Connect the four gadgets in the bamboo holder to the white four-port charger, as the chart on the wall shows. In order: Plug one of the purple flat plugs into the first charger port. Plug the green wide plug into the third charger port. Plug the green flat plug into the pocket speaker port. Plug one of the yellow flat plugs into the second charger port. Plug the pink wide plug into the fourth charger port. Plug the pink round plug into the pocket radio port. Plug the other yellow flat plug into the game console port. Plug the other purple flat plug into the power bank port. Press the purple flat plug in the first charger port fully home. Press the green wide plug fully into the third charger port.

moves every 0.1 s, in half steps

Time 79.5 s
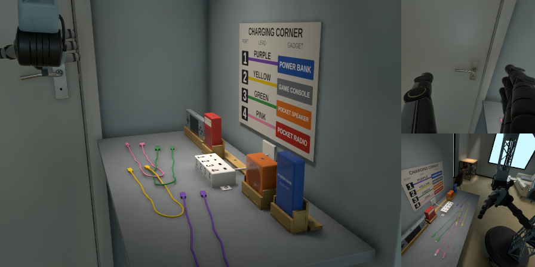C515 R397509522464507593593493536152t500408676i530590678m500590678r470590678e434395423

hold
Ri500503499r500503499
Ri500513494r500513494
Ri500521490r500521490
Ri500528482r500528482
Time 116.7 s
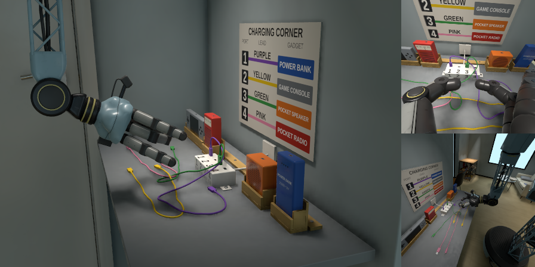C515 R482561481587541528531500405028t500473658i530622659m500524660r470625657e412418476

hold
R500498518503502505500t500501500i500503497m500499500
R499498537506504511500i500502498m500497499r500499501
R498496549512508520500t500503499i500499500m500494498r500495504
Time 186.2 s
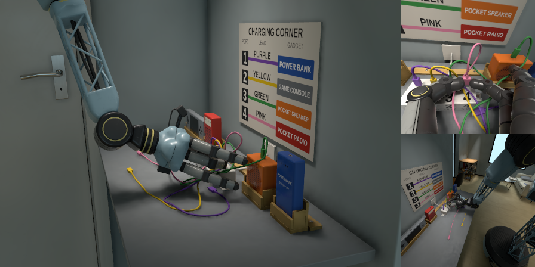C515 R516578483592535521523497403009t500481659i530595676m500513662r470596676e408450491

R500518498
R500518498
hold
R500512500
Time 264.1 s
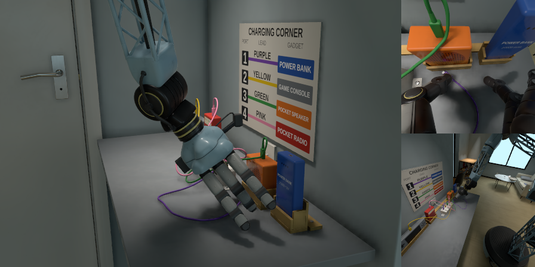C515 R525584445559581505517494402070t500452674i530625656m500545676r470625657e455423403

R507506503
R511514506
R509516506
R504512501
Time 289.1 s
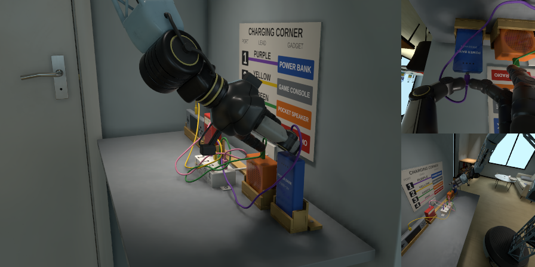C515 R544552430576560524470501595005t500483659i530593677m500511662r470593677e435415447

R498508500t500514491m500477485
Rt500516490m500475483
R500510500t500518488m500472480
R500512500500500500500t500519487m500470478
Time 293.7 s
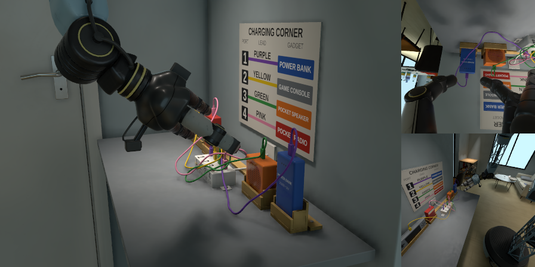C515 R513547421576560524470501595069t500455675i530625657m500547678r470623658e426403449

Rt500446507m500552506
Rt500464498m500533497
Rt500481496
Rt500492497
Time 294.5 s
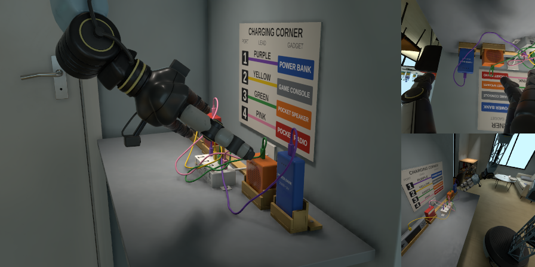C515 R512545424575562522469503595148t500413676i530625657m500584678r470623658e424402451

R483476555471494510500t500510500m500490500
R481476557464492516500t500510500m500490500
R483476557463490518500t500509500m500489500
R485476556465488517500t500507500m500489500
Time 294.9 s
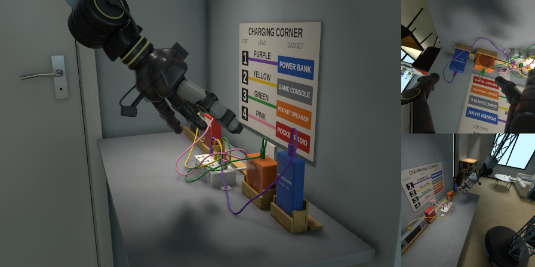C515 R508541435568572511462522590124t500424676i530625657m500572678r470623658e409394459

R487478558465486517500t500506500m500488500
R488482560465486517500t500506500m500488500
R488484562465484519500t500507500m500488500
R489488564467482519500t500508499m500488500
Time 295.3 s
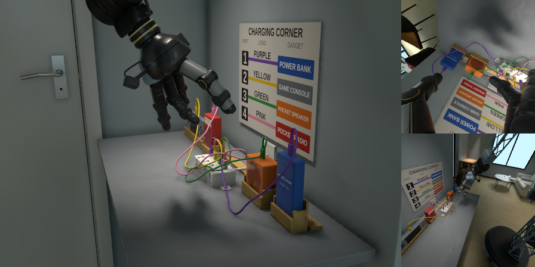C515 R505538446558581500448537577104t500431676i530625657m500558678r470623658e399388462

R493488563469480517500t500508499m500488500
R491494565471478516500t500509500m500488500
R494496569471474516500t500509500m500488500
R495500566473472518500t500510500m500488500
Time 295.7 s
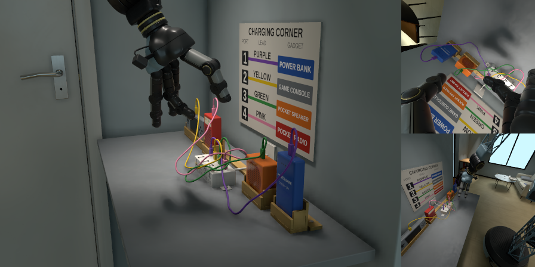C515 R504536459550586491433545558081t500440676i530625657m500544678r470623658e399384457

R497502566477472519500t500510500m500488500
R497506566482470520500t500510500m500489500
R498506568484468520500t500510500m500495500
R499508564486468521500t500510500m500495500
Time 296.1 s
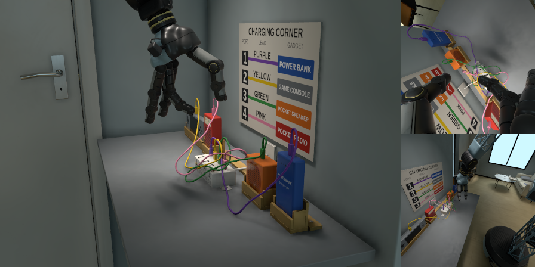C515 R503537472541590488417542536059t500451676i530625657m500533678r470623658e408385448

R499508564488468523500t500511500
R500508561491468524500t500512500
R500508561493466524500t500512500
R500508559497466523500t500503499i500499501m500494498r500501499e553534471
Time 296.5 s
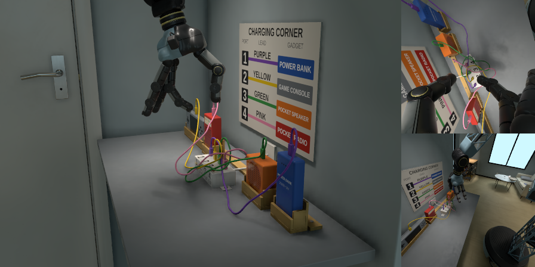C515 R503539485529595489405530513044t500463676i530625657m500530678r470623658e420390441

R501510555499466525500t500511497i500495504m500481494r500498501e553538471
R503512555501466524500t500502500i500500499m500501500r500501498
R505516554503466524500t500504499i500500499m500499500r500502498
R507524554505466525500t500500501i500503497m500511503
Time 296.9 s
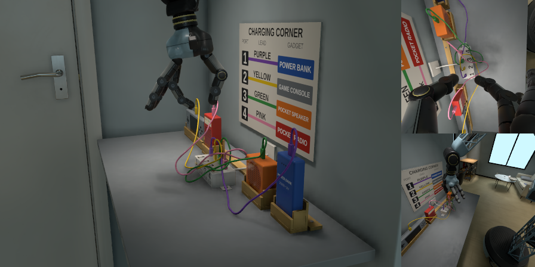C515 R503541496515599494402514489035t500467675i530623658m500525677r470619662e430398436

R510530551507466525500i500502499
R516540548507470523500i500501500r500505496
R519554545508478517500r500505496
R520558539506486511500
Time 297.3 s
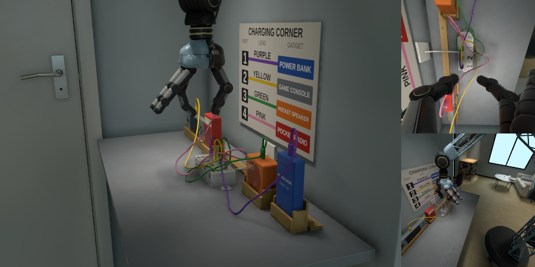C515 R506550506501600499404500472040t500467675i530625657m500530678r470624658e442414434

R518554527
R513536514
hold
R502502502
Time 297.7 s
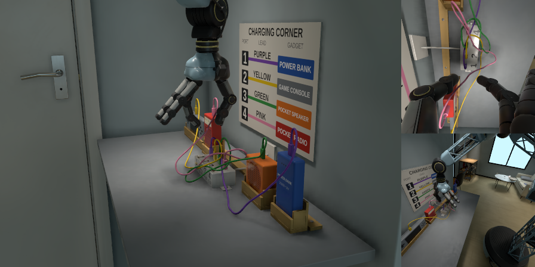C515 R508556508500600500405500470040t500467675i530625657m500530678r470623658e446423436

hold
hold
R502508508t500501500m500499500r500501499
R503516516t500504500m500496500
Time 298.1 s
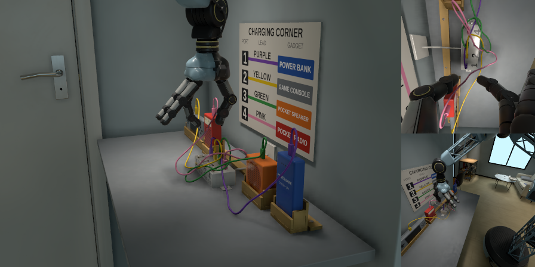C515 R509557509500600500405500470039t500467675i530625657m500530678r470623659e446424436

R504530518
R504538511t500504500m500496500r500502498
R505546503t500499500m500500501
R502550500500498498500t500506499i500497502m500491498r500501499
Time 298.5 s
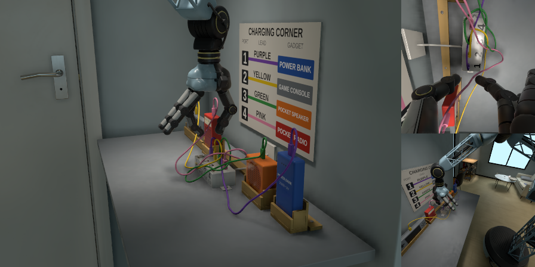C515 R510565511500600500405500470033t500471675i530624657m500526678r470622659e447430439

R502548498t500500501i500500499m500499500r500502498
R501540496t500504500i500501499m500496500
R504530489t500503501r500503497
R503522485t500507498i500499502m500490497r500502498
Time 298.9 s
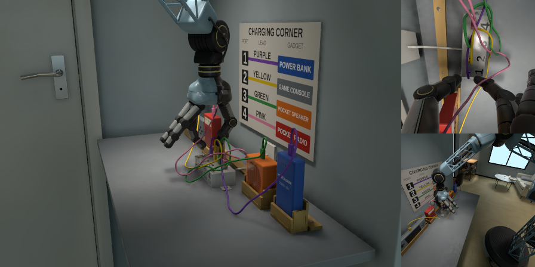C515 R510573510500600500405500469025t500474676i530625656m500522678r470621660e448436440

R503514485t500501500i500500501m500499500r500503497
R503506487t500502499m500497499
Rt500500501m500504502r500505496
R501500496t500500501
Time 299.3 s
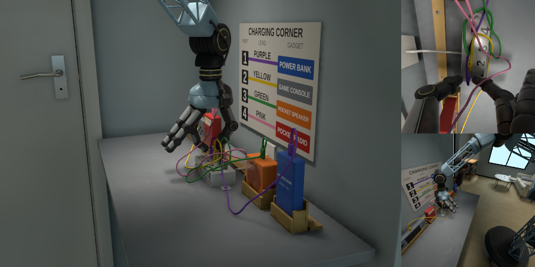C515 R511574508500600500405500469020t500476675i530624658m500519677r470622659e449436439

Ri500501499
hold
hold
R498502498t500501500m500499500
R496506499t500504499i500499500m500494498r500497503
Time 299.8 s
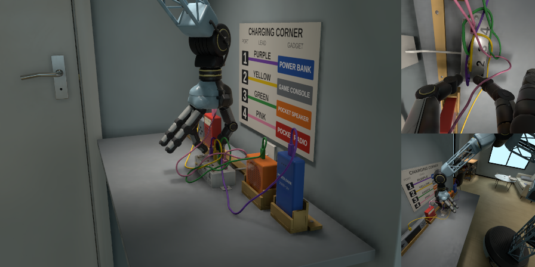C515 R511574508501600500405500469021t500477676i530623659m500521678r470625657e449436439

R496506499t500502500i500502498m500499500r500499500
Rt500504500i500502498m500496500
Rt500504500m500497501
Rt500505500r500503497
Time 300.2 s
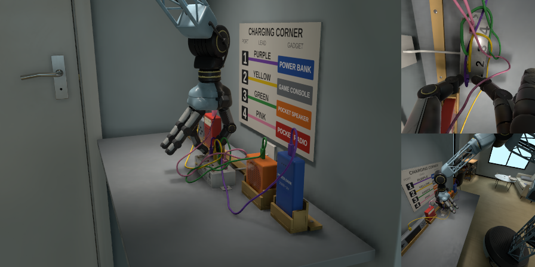C515 R510575508501600500405500469012t500481676i530621660m500516678r470619662e449436439

Rt500505500m500495500
Rt500505500m500495500
Rt500505500m500495500
Rt500499500m500495500
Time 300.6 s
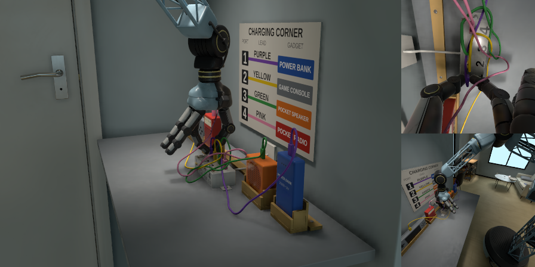C515 R510575508501600500405500469005t500485676i530621660m500512679r470620661e449436439

Rt500502499m500496498
Rt500506498i500500499m500491496r500502499
Rt500508497i500495504m500490495r500496503
Ri500492506r500493505
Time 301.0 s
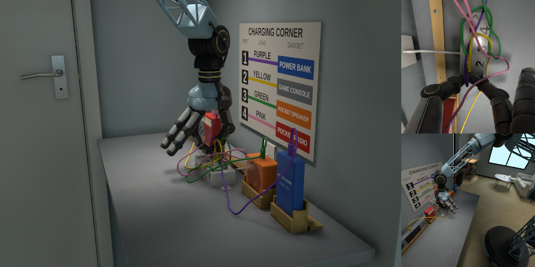C515 R510575508500600500405500469003t500485676i530616664m500511678r470619662e449436439

Ri500493505r500492506
Ri500496503r500492506
Ri500499501r500492505
Rr500492505
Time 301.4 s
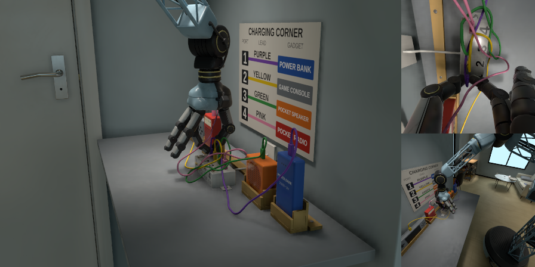C515 R510575508500600500405500469003t500485676i530608670m500511678r470609669e449436439

Rr500492505
Rt500512495i500502498m500482492
Rt500520491i500503498m500471485r500497502
Rt500524488i500501499m500464479
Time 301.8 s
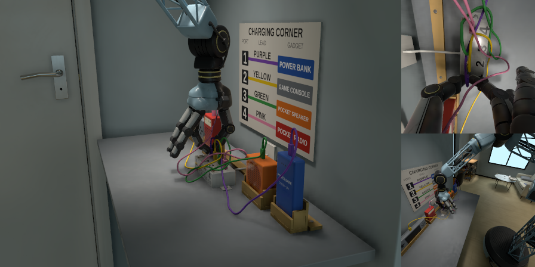C515 R510575508500600500405500469001t500486675i530611668m500510678r470603673e449436439

R498498500t500524488i500496502r500499500
R498498502i500497502r500498501
R498500502i500495503r500497501
Ri500494503r500496502
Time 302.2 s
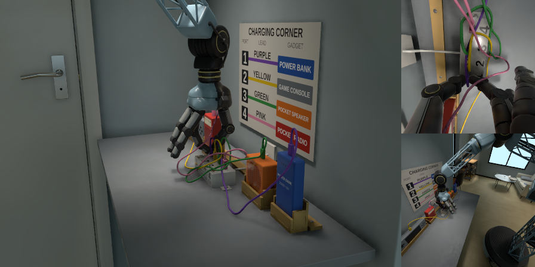C515 R510575508501600500405500469001t500486675i530606671m500510678r470600674e449436439

R498504502i500496502
R498506502i500496502r500496502
R498508500i500496502
R500510500
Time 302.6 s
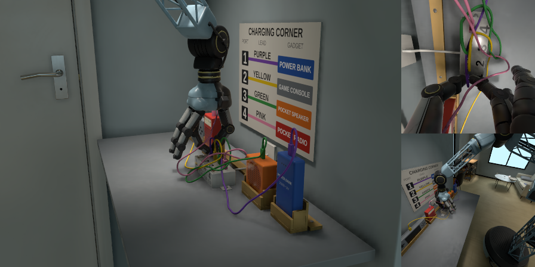C515 R510576508501600500405501469000t500487675i530600674m500510678r470596676e449437439

hold
Ri500497501r500498500
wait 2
Ri500498501
R498510500
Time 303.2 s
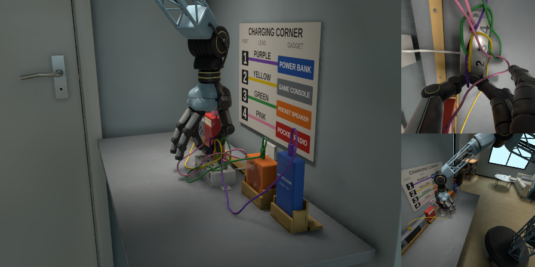C515 R510576508501600500405501469000t500487675i530596676m500511678r470594676e449437439

R498512500
hold
hold
R500512500
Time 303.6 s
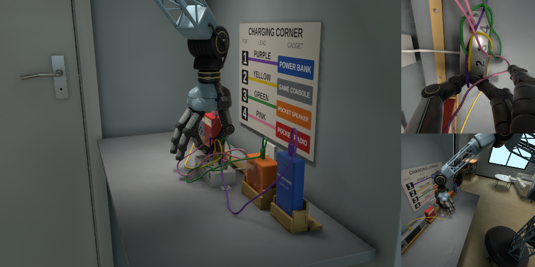C515 R510576508501600500405501469000t500487675i530595676m500511678r470594676e449437439

hold
hold
R498506500
R498500500t500522489m500465480r500501500
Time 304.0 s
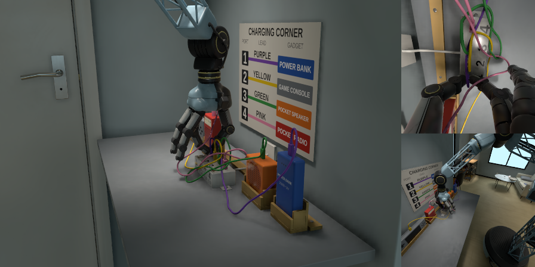C515 R510576508501600500405501469000t500487675i530595676m500511678r470594676e449437439

Rt500515492i500507496m500475486r500508496
Rt500501498i500517491m500495496r500517491
Rt500491501i500522487m500509500r500522487
Rt500490501i500520487m500512501
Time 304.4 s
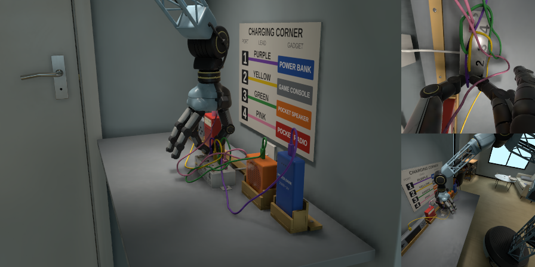C515 R510576508501600500405500469004t500484675i530609669m500512677r470609669e449437439

Rt500489501i500513490m500513501r500514490
Rt500494501i500509492m500507501r500510492
Rt500498500m500502500
R500498500t500498500m500501500
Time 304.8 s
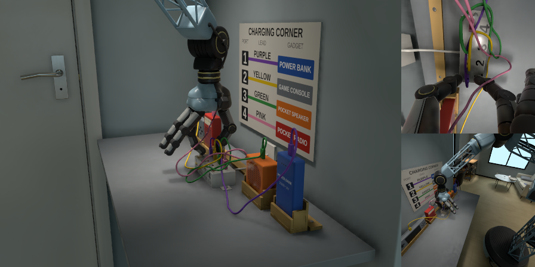C515 R510576508500600500405500469024t500475676i530623658m500523678r470623658e449437439

R499492504t500498500m500502500
R498484511
R499476515m500501500
R499470515
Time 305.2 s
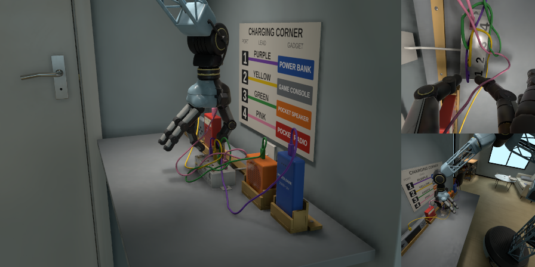C515 R510573510501600500405500469028t500474676i530624657m500525678r470624657e448436440

R498458511
R499444506
R500432500
R501432494
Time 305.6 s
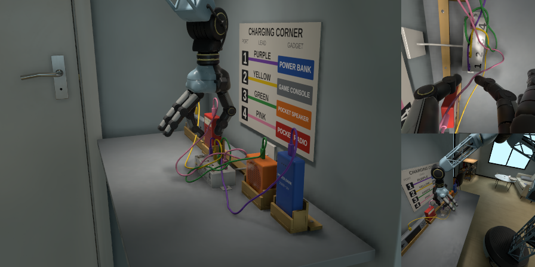C515 R509563512501600500405501469028t500474676i530624657m500525678r470624657e447429439

R506446478
R510462461
R518480439
R520492427
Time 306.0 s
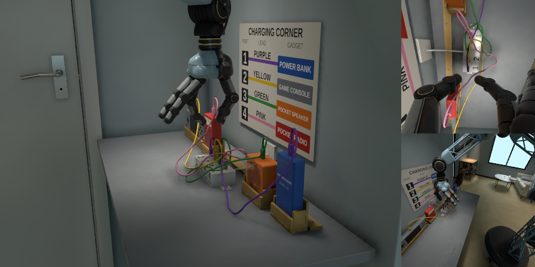C515 R511555505501600500405501469028t500474676i530624657m500525678r470624657e446422433

R523502426e510484459
R520508437
R512512457
R507514474
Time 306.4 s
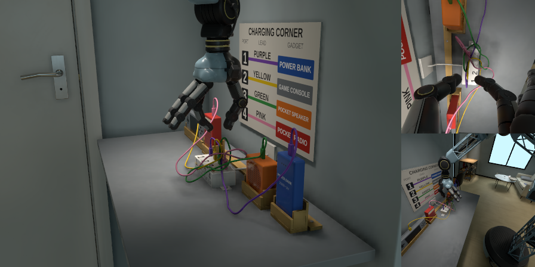C515 R515556492501600500405501469028t500474676i530624657m500525678r470624657e448420426

hold
hold
hold
hold
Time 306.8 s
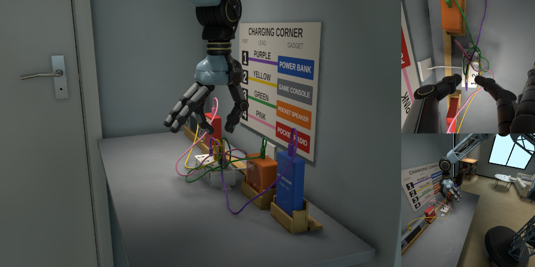C515 R515557491501600500405500469028t500474676i530624657m500525678r470624657e449420425

R499510506t500502500m500498500
R500522512t500501500m500499500
R499536515t500507498i500498502m500490497r500497502
R500542510t500501500i500501500m500499500r500501500
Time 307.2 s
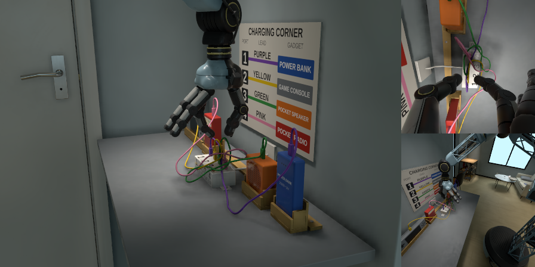C515 R515561493500600500405500469024t500475676i530624657m500522678r470624658e449424427

R499548504t500503499m500496499
R500550500t500509497i500495504m500488496r500497503
R500546498t500501500i500499500m500499500r500501500
R497538496t500506499i500496504m500492498r500496504
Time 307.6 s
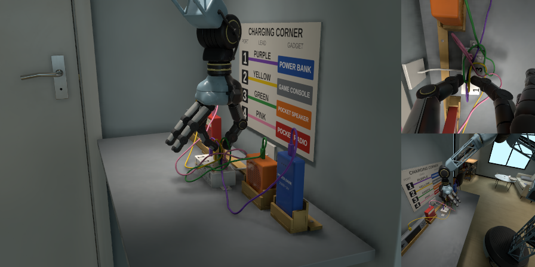C515 R515570493500600500405500469008t500481674i530621660m500513675r470622659e451430429

R499526494t500495502i500504497m500508503r500502498
R498520492
R500512490i500502498r500502498
R500506490m500505502r500505496
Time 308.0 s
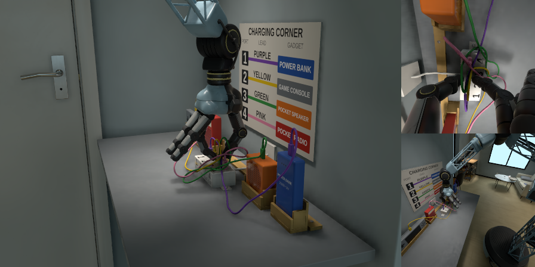C515 R515575492500600500405500469018t500478676i530624657m500519677r470621661e452433429

R500500492t500499500m500504501
Rm500503501r500503497
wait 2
Rt500501500m500499500
Rt500504500m500495500
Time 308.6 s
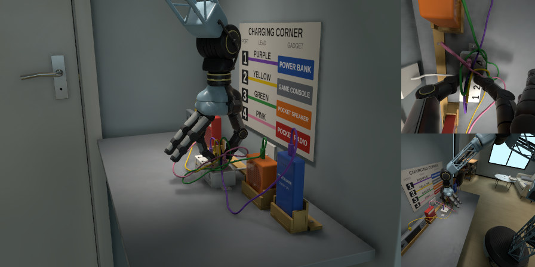C515 R515575491501600500405500469022t500477676i530625657m500522678r470625657e452432428

R502500498m500494500
Rt500504500m500494500
Rt500504500m500494499
Rt500504500m500494499
